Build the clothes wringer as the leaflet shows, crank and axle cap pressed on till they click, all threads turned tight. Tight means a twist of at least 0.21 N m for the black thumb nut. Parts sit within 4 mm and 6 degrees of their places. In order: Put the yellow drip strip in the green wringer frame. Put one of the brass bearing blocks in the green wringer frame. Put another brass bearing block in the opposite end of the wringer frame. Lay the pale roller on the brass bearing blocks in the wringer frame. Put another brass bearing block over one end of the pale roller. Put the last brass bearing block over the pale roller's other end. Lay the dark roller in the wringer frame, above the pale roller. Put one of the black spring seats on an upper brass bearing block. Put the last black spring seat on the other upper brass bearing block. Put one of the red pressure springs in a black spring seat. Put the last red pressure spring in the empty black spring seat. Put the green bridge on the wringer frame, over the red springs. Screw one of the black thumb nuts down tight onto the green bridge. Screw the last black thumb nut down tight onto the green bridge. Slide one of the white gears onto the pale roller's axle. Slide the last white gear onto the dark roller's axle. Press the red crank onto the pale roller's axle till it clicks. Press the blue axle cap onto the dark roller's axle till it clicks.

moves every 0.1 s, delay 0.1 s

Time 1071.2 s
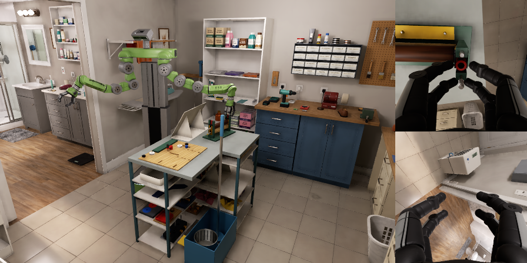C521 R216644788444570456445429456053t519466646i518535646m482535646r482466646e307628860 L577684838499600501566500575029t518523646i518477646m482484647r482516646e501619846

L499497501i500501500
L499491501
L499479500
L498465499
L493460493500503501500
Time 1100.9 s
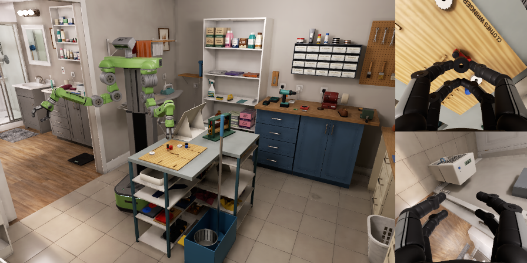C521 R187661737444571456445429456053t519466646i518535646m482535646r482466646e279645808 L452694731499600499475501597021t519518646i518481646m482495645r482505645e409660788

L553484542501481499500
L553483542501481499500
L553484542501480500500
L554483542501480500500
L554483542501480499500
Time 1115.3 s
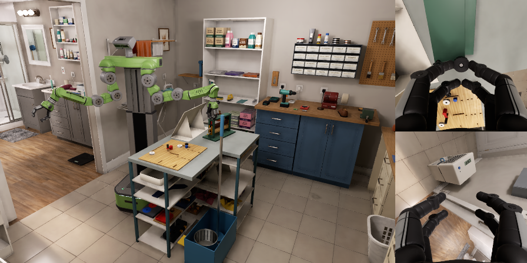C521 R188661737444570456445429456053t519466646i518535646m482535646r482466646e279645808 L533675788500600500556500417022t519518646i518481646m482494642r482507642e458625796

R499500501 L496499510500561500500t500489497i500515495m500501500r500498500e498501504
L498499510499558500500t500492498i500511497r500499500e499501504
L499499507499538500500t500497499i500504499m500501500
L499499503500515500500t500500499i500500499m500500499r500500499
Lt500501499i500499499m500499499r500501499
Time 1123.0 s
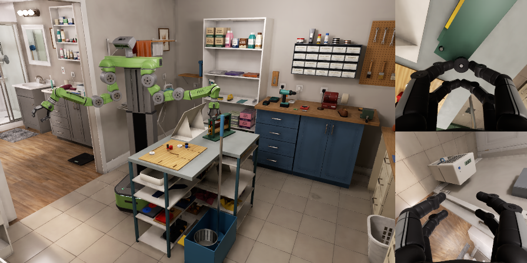C521 R188661737444570456445429457053t519466646i518535646m482535646r482466646e278646808 L535676786500600500595500469022t519519646i518481646m482494642r482506642e459625795

Re500500500 L491499506500562500500t500494498i500507498m500496502r500504502e493502503
L493499508500562500500t500495499i500505499m500495502r500505502e495501504
Re500502500 L494500509500562501500t500496499m500495502r500505502e496501504
Re500502500 L496499510500562500500i500505499r500505501e497499504
Re500502500 L498500510500558500500t500497499i500503499r500502501e498498504
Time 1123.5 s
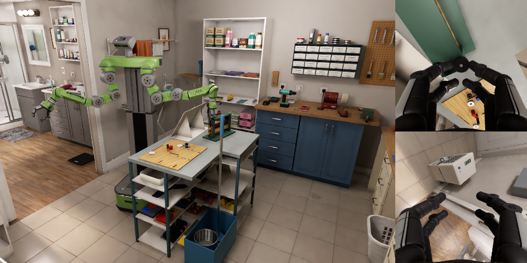C521 R187661737444570456445429456053t519466646i518535646m482535646r482466646e278646808 L532675790500600500515500401024t519520647i518480647m482488645r482512645e456626797

L499500507500537500500t500499500i500501500m500501500r500499500e500499503
L499499503500515500500t500501500i500499500m500502499r500498499e501500501
Lt500501500i500499500m500500499r500499499
Lt500502500i500498500m500499500r500501500
Lt500503500i500498500m500497500r500503500
Lt500505500i500496500m500492501r500507501
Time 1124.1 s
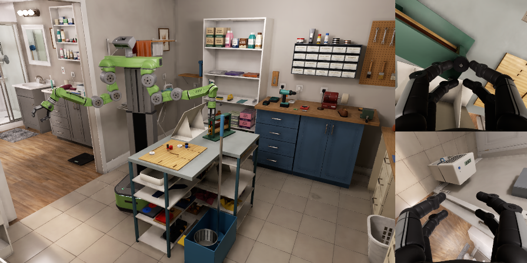C521 R187661737444570456445429456053t519466646i518535646m482535646r482466646e278646808 L532675791500600500482500402028t519522647i518478647m482488644r482512645e456625798

Lt500502499i500498499m500491501r500510501
Lt500501500i500499500m500491502r500509502
Lr500507501
hold
hold
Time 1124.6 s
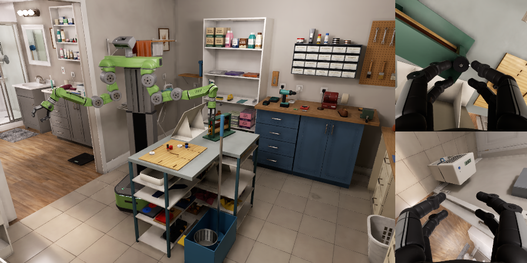C521 R187661737444570456445429456053t519466646i518535646m482535646r482466646e278646808 L532675791500600500482500402034t519525647i518475647m482477646r482523646e456625798

L499499497500475500500m500499500
L499499493500451501500m500499500
L501499492500439500500
L503500492500439500500
L505500494500438500500
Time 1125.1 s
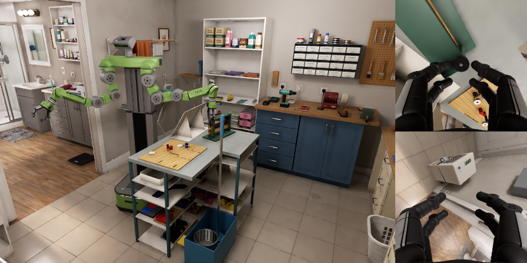C521 R187661737444570456445429456053t519466646i518535646m482535646r482466646e278646808 L532675789500600500536500407034t519525647i518475647m482476646r482524646e457628796

L506499495500438500500
Re501494502 L507499497500438500500
L508499498500439500500
L509499500500439500500
L508499502500439500500
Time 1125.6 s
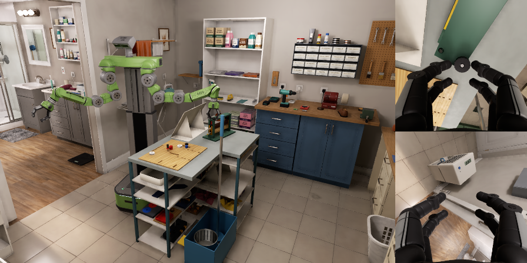C521 R187661737444571456445429456053t519466646i518535646m482535646r482466646e279645808 L536676786499600500600501501034t519525647i518475647m482476646r482524646e464633795

L508499505500438500500
L507499507501438500500
L505499508500438500500
L504499509500439499500
L502499510500439499500
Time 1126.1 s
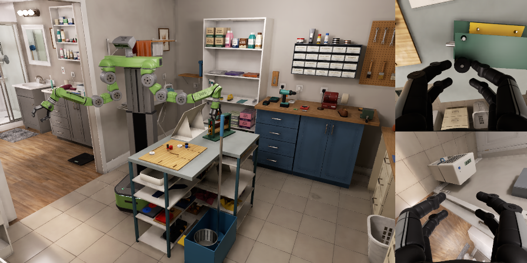C521 R188661737444570456445429456053t519466646i518535646m482535646r482466646e279645808 L540676788499600500554501584034t519525647i518475647m482476646r482524646e467635795

L500499511501439500500
L498499510500438500500
L496499509500438500500
L494499509500439500500
L492499508500439500500
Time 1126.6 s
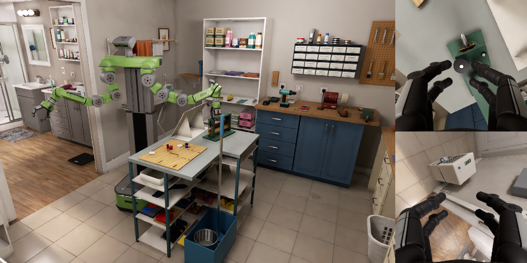C521 R188661737444570456445429456053t519466646i518535646m482535646r482466646e279645808 L540676792500600500449500586034t519525647i518475647m482476646r482524646e468639798

L491499506500439500500
L490499504500439500500
L489499502500438500500
L490499500500438500500
L491499497500439500500
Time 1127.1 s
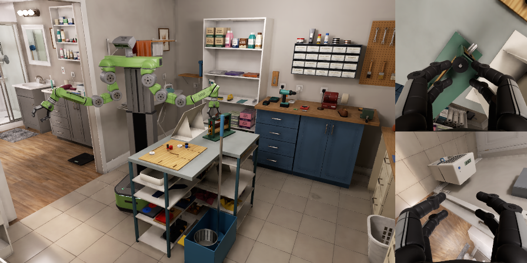C521 R187661737444570456445429456053t519466646i518535646m482535646r482466646e279645808 L536675795500600500401500483034t519525647i518475647m482476646r482524646e464641799

L492500496500443500500
L494500498500463500500
L497499500500485500500
hold
hold
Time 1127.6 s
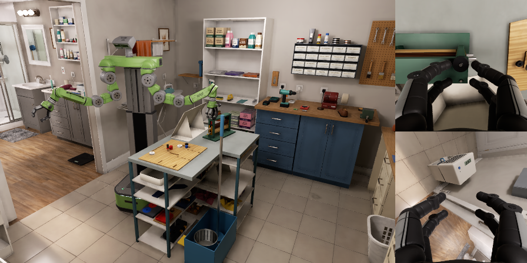C521 R187661737444570456445429456053t519466646i518535646m482535646r482466646e279645808 L533676793500600500433500426034t519525647i518475647m482476646r482524646e461641798

Lt500496499i500504499m500502500r500498500
Lt500494499i500506499m500505500r500496500
Li500506500
Lt500496500i500499500m500504500r500496500
Li500505499m500504499r500496499
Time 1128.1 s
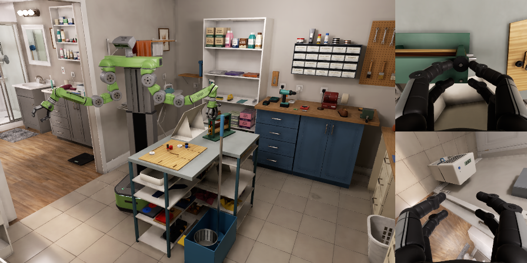C521 R187661737444570456445429456053t519466646i518535646m482535646r482466646e279645808 L533676794500600500432500426026t519520646i518478647m482480646r482521646e462641798

Lt500492497i500514495m500512496r500488496
Lt500487494i500523491m500519492r500481492
Lt500486494i500523490m500517492r500483492
L500499501500504500500t500484494i500525490m500513495r500487495
L503499502500524500500m500509497r500492497
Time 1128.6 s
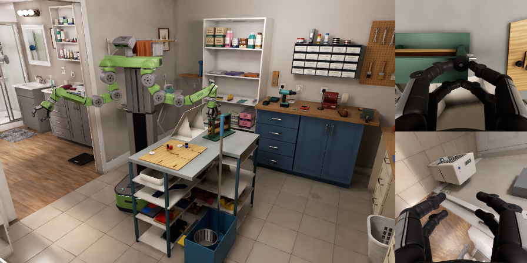C521 R187661737444570456445429456053t519466646i518535646m482535646r482466646e279645808 L533676794500600500431500428022t519518646i518480646m482494641r482506641e462641798

L506499504499547500500t500486495i500522492m500506498r500494498
L508499504499559500500t500485494i500523491m500507496r500493497
L508499502500561500500t499487496i500520493m500505498r500495499
L508499500500562500500t499489496i500517494m500502499r500498499
L508499498500562500500t500490497i500516495m500501500r500499500
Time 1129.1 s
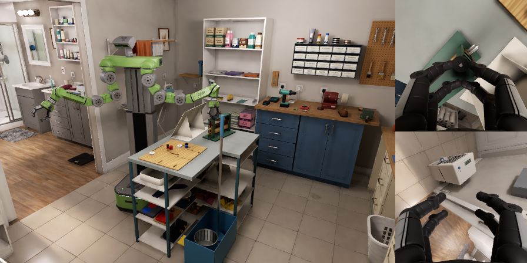C521 R188661737444570456445429456053t519466646i518535646m482535646r482466646e279645808 L537676795499600500401499516022t518518646i518480646m482494642r482507642e464635799

L507499496499561500500t500493498i500513496m500498501r500502501
L506499494499561499500t500495498i500510497m500495502r500504502
L504499492499562499500t500496498i500508498m500494502r500506502
L502499491500562500500t500496499i500506499m500494502r500506502
L500500491500562500500i500506498r500504501
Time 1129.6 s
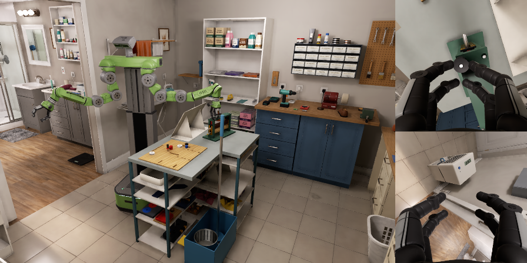C521 R188661737444570456445429456053t519466646i518535646m482535646r482466646e279645808 L541676792499600500469500595023t519519646i518480647m482488644r482512644e466629797

L499499491500562500500t500492498i500511497m500503499r500497499
L497500492500561500500t500488496i500515495m500508497r500492497
L495500492500561500500t500489496i500514495
L493499493499562500500t500491496i500511496m500502499r500498499
L492499494499562500500t500493498i500508498m500496502r500504502
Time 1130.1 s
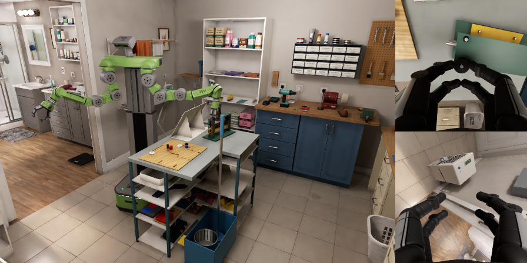C521 R188661737444570456445429456053t519466646i518535646m482535646r482466646e279645808 L540676787499600500571500570022t519519647i518481646m482493643r482508643e464625795

L491500496499561500500t500494498i500505498m500494502r500506502
L490499498500561500500t500495499i500505499e492502499
L489499500500562500500i500504499m500496501r500504501e491504500
L489500502500562500500t500493498i500507498m500500499r500501500
L490500504499562500500t499490497i500509497m500504499r500496499e491502502
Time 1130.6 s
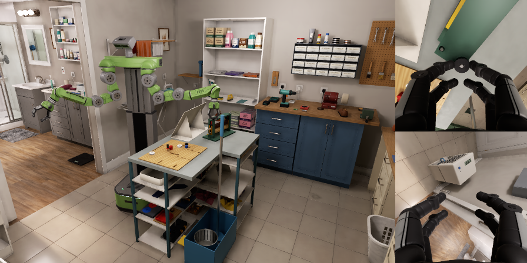C521 R188661737444570456445429456053t519466646i518535646m482535646r482466646e279645808 L536676786500600500598500479023t519520647i518481647m482487645r482513645e461625795

L491500506499561500500t499490496i500510496e494505503
L492499507500561500500i500511497m500504499e495504503
L493499508500562500500t500492497i500508497m500499500r500500499e496503504
Re500501500 L495499510500562500500t500494498i500507498m500497501r500503501e497499504
L497500510500558500500t500496499i500505499m500497501r500503501e500500504
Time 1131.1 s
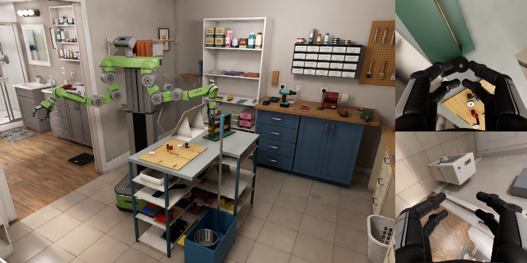C521 R188661737444570456445429456053t519466646i518535646m482535646r482466646e279645808 L532676790500600500515500401023t519519646i518480647m482490644r482510643e456626797

Re501497501 L498499507500537500500t500499500i500502500m500501500r500500501e500501502
Re501498501 L498499503500515501500t499500500i500499500r500498499e501500501
Lt500501500m500501500r500499500
L499500501500500500500t500502500i500499500m500499500r500501500
Lt500503500i500498500m500497500r500503500
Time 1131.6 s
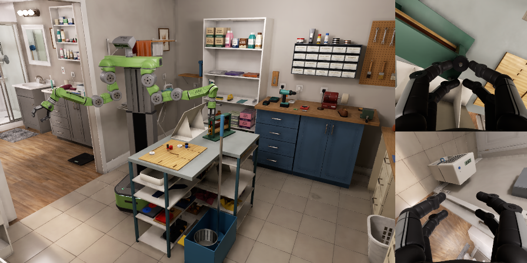C521 R187661737444570456445429456053t519466646i518535646m482535646r482466646e279645808 L532676791499600500482500402026t519520647i518478647m482490644r482511644e457626797

Lt500505500i500496500m500492501r500508501
L500499501t500503500m500489502r500510502
Li500499500m500490502r500509502
Lm500493502r500506502
Lm500496501r500504501
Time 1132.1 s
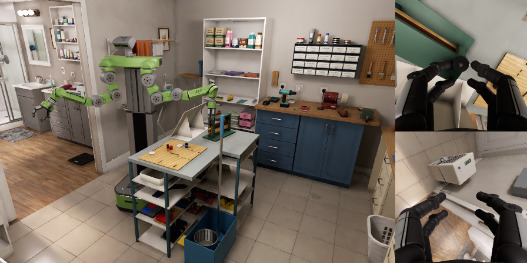C521 R187661737444570456445429456053t519466646i518535646m482535646r482466646e279645808 L532676791500600500482500402034t519524647i518475647m482479646r482521646e456626798

hold
Lm500498500
Lr500501500
hold
L499499501500496500500
L499499498500475500500
L500499494500453500500
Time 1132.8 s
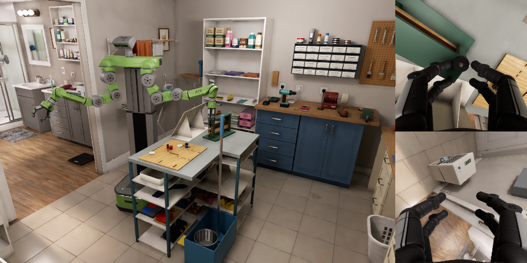C521 R187661737444570456445429456053t519466646i518535646m482535646r482466646e279645808 L532676791500600500496500400033t519524647i518475647m482476646r482524647e457627797

L502499491500441500500
L503499492500439500500
L505500493500439500500
L506499495500438499500
L507499497500438500500
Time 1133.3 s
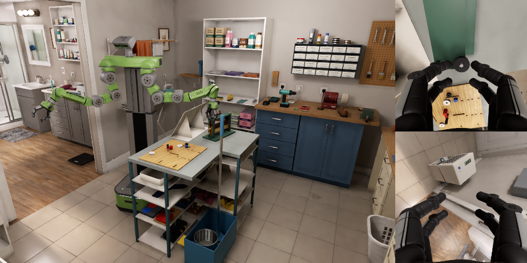C521 R187661737444570456445429456053t519466646i518535646m482535646r482466646e279645808 L534676787499600500579500439033t519524647i518475647m482475646r482524647e459631796

L508499499500439500500
L509499501500439500500
L508499502500438499500
L508499504500438500500
L507499506500439500500
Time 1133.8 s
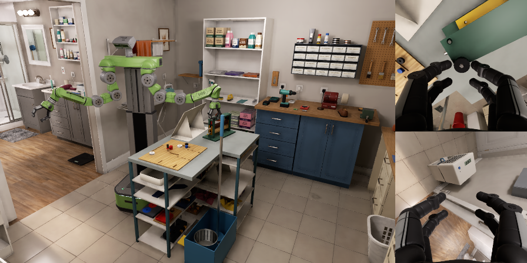C521 R188661737444570456445429456053t519466646i518535646m482535646r482466646e279645808 L538676786500600500590500544033t519524647i518475647m482475646r482524647e465634795

L505499508500439500500
L503499510500438499500
L502499510500438499500
L500499510500438500500
L498499510500439500500
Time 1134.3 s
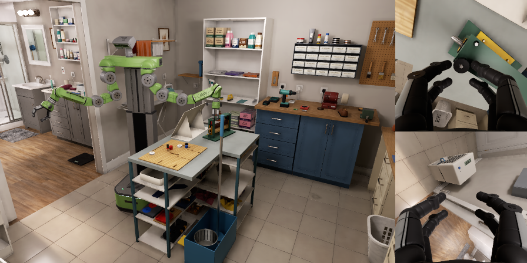C521 R187661737444570456445429456053t519466646i518535646m482535646r482466646e279645808 L541676791500600500491500600033t519524647i518475647m482475646r482524647e468638797

L496499510500439500500
L494499509500439500500
L493499508500439500500
L491500505500438500500
L490500504500438500500
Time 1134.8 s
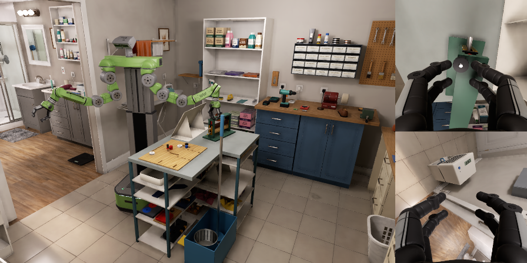C521 R188661737444570456445429456053t519466646i518535646m482535646r482466646e279645808 L539676794500600500412500547033t519524647i518475647m482475646r482524647e467641798

L489499502500439500500
L490499500500439500500
L490499497500439500500
L492499496500442500500
L495499498500463500500
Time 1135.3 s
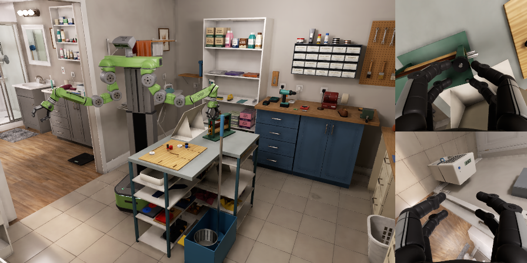C521 R187661737444570456445429456053t519466646i518535646m482535646r482466646e279645808 L533676794500600500423500436033t519524647i518475647m482475646r482524647e462641798

L498499500500485500500
hold
hold
Lt500497500i500504500m500502500r500497500
Lt500494500i500506500m500505500r500495500
Lr500495500
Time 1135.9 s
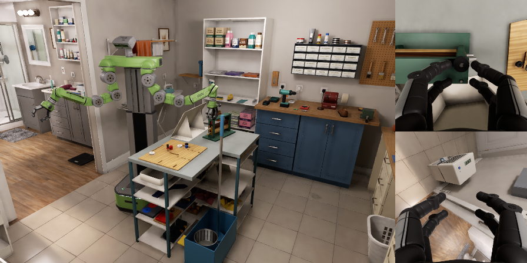C521 R188661737444570456445429456053t519466646i518535646m482535646r482466646e279645808 L533676794500600500433500426032t519524647i518476647m482476646r482524647e462641798

Lm500505500r500496500
Lt500496498i500507497m500504498r500495498
Lt500490496i500516494m500512496r500487495
L499500501500504500500t500485493i500523490m500519492r500481491
L502499503499524500500t500484494i500524490r500483493
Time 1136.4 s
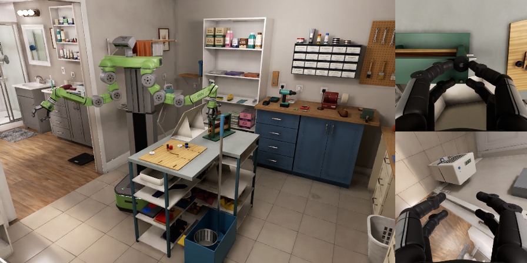C521 R187661737444570456445429456053t519466646i518535646m482535646r482466646e279645808 L533676794499600500432500426023t519519646i518480647m482484645r482515645e462641798

L505499505499547500500t500483494i500525490m500511495r500489496
L507499504500559499500t500485494i500524490m500507497r500493497
L508499503500561499500t499486495i500522492m500505498r500495498
L508499500500562500500t499489496i500517494m500501500r500499500
L508499498500562500500t500492497i500514495m500498501r500503501
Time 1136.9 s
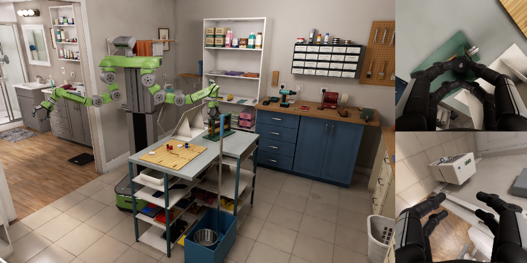C521 R188661737444570456445429456053t519466646i518535646m482535646r482466646e279645808 L537676795500600500400500504022t519518646i518481647m482493642r482505641e464636799

L507499496500562500500t500494498i500511497m500496502r500505502
L506499495500561500500t500495499i500509498m500494503r500506503
L504499493500561500500m500495502
L503499492500562500500
L501499491499562500500t500496499i500508498m500497501r500503501
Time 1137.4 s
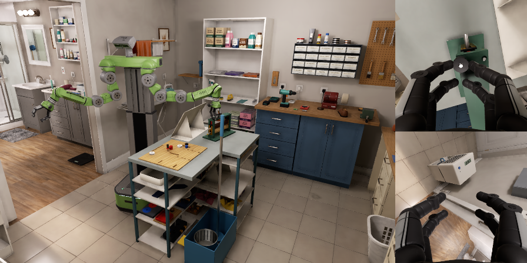C521 R188661737444570456445429456053t519466646i518535646m482535646r482466646e279645808 L540676793500600500449500586023t518519647i518480647m482487645r482511644e466631798

L499499491499562500500t500497499i500506498m500497501r500504501
L496500492500561500500m500496501
L494500492500561500500i500505499r500503501
L493499493500562500500t500497499i500504499
L491499495500562500500t500494498i499508498m500503499r500498499
